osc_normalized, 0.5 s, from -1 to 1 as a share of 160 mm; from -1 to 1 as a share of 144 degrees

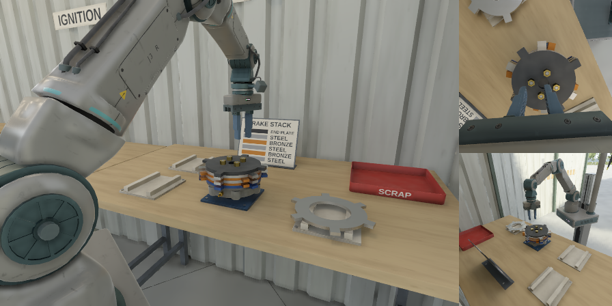R 589 285 209, 0 0 -100, -100 0 0, 30. Base. Camera 88 -332 370, 57 78 -27, 81 -59 -2

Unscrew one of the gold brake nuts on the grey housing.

[0.040, 0.070, -0.007, 0.001, 0.002, -0.010, 0.45, 0.000, 0.000, 0.000]
